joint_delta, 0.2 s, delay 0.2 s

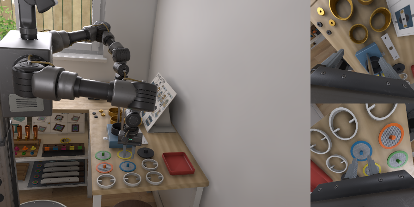R joints 89 20 -117 104 -63 -7 102, 468 -159 824, 0 0 -100, -94 34 0, 29. L joints 104 31 -117 110 -67 4 29, 492 228 933, 0 0 -100, 65 -76 0, 105. Torso joints 753. Base. Camera 161 -1164 1556, 35 85 -39, 94 -32 13

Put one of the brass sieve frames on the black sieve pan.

R500501500500500500500500 L413544463427553435387500 B500500500
